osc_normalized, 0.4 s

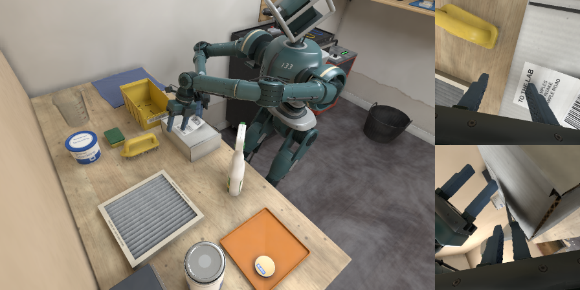R 471 -63 109, 54 81 -22, -34 -4 -94, 14. L 592 -38 106, 35 3 -94, -93 -10 -35, 59. Base. Camera 891 694 772, -41 -59 -70, -84 55 3

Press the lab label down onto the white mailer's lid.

[0.009, 0.003, -0.004, 0.000, 0.000, 0.000, 0.74, 0.000, 0.000, 0.000, 0.000, 0.000, 0.000, -0.08, 0.000, 0.000, 0.000]
